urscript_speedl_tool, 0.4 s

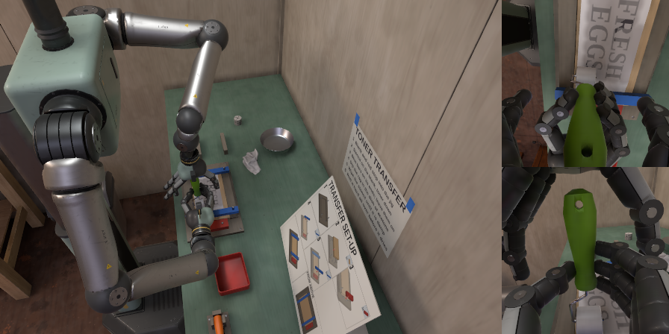R -207 985 772, -17 -4 98, 98 0 18, 15, tips 0 -18 144, 23 16 146, 0 15 146, -23 16 146. L -209 975 776, 0 100 -1, 98 1 21, 120, tips 0 69 145, 23 -101 131, 0 -68 147, -23 -102 129. Base. Camera 1108, -2 74 67, 100 2 0

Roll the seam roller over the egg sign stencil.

speedl(in_tool([0.000, 0.000, 0.000, 0.00, 0.00, 0.00]), a=5) # right
rq_move(253) # right
set_thumb([0.000, 0.000, 0.000]) # right
set_index([0.000, 0.000, 0.000]) # right
set_middle([0.000, 0.000, 0.000]) # right
set_ring([0.000, 0.000, 0.000]) # right
speedl(in_tool([0.000, 0.000, 0.052, 0.00, 0.00, 0.00]), a=5) # left
rq_move(13) # left
set_thumb([0.000, 0.000, 0.000]) # left
set_index([0.000, 0.000, 0.000]) # left
set_middle([0.000, 0.000, 0.000]) # left
set_ring([0.000, 0.000, 0.000]) # left
set_base([0.000, 0.000, 0.000])
